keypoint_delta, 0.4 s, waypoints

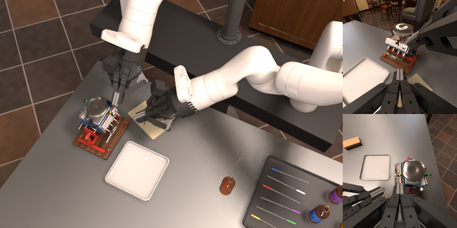R -114 729 470, -28 79 -55, -89 0 45, 0. L -54 778 443, -83 55 -8, -9 0 100, 0. Camera 1707, 2 87 50, 100 -2 0

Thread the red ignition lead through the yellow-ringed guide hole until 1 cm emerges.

R499500501515498491489499505 L500500500
